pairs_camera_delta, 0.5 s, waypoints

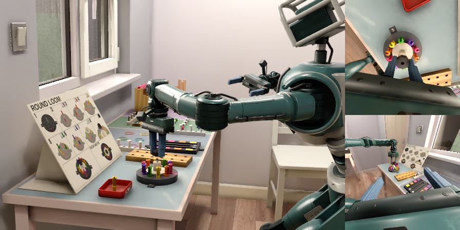R 280 -112 1850, -76 19 -63, -64 -43 64, 110. L -49 121 1486, -2 98 20, -67 -16 73, 31. Base. Camera 1259, 2 -98 -21

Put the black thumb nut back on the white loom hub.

L: position x=+0 y=+12 z=+3 rotation rx=-0.2 ry=-0.1 rz=+0.4 grip=-10 | base forward=+0 left=+0 turn_left=+0.0
